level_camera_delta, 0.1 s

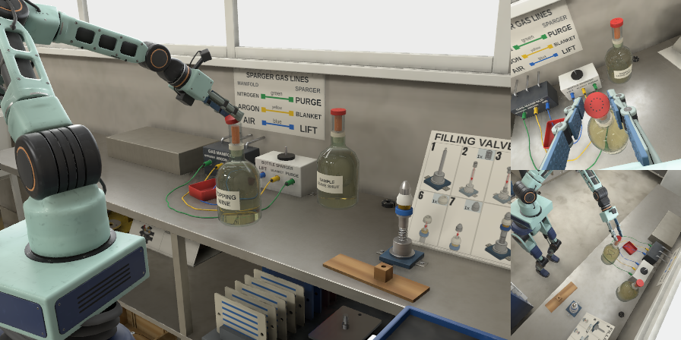R -81 304 1439, 60 62 51, 65 0 -76, 44. Camera 1445, -1 31 95, 100 4 0

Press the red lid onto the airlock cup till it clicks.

R501505503500500500491
